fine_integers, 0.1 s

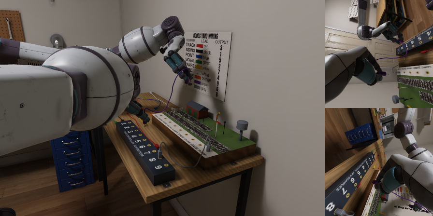R 666 -150 159, 65 14 -74, -15 99 5, 0, tips 22 43 153, 24 69 155, 9 56 79. L 853 -133 290, 33 -58 -74, 82 57 -8, 0, tips 20 -46 153, 26 -71 155, 9 -56 79. Base. Camera 417 -832 445, 41 85 -33, 90 -43 1
66621,-15043,15887,-1599,24096,1369,0,2177,4341,15276,2439,6932,15500,874,5608,7874,85341,-13312,28999,11165,22162,-5276,0,1957,-4568,15257,2587,-7102,15474,897,-5624,7883,0,0,0

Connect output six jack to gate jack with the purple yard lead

66848,-15313,14802,-693,24001,1183,0,2645,6475,14551,2787,4811,14660,875,5607,7860,85274,-15805,23920,10880,22085,-5640,6,2447,-6585,14545,2826,-5004,14646,897,-5634,7885,-9,3,0
